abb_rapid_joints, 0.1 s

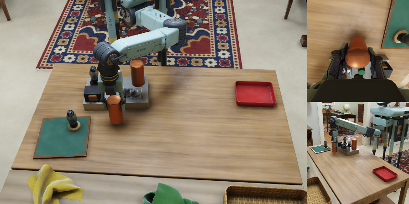R joints -32 104 77 81 78 104 130, 779 -98 111, 0 0 -100, -3 -100 0, 54. Torso joints 550. Base. Camera 1691 27 1081, -69 2 -73, 6 100 -3
MoveAbsJ [-32.0,103.8,77.5,81.2,77.7,104.1,129.7], vmax, fine, tool0;
g_MoveTo 53.7;
Set_torso [550.1];
Set_base [0.0,0.0,0.0];

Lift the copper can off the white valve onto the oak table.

MoveAbsJ [-32.7,102.1,78.6,82.9,78.9,102.4,129.2], vmax, fine, tool0;
g_MoveTo 34.9;
Set_base [-0.2,0.1,0.0];
